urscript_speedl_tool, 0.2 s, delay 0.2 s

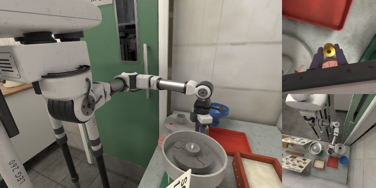R 252 447 554, 0 100 -1, 5 -1 -100, 30. Base. Camera 513, -2 38 93, 100 5 0

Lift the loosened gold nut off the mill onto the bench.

speedl(in_tool([0.001, -0.004, 0.035, 0.00, 0.00, 0.00]), a=5)
rq_move(254)
set_base([0.000, 0.000, 0.00])
